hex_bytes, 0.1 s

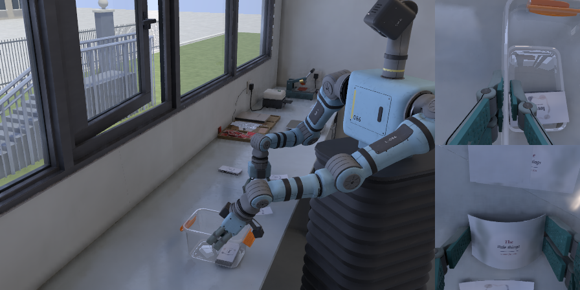R 172 779 1482, 0 100 0, 100 0 9, 84. L 7 701 1052, -48 83 29, 36 -11 93, 5. Camera 792, 1 35 94, 100 -2 0

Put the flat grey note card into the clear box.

7FF7FA7FE8008008003FA8057FE806800800800FFF
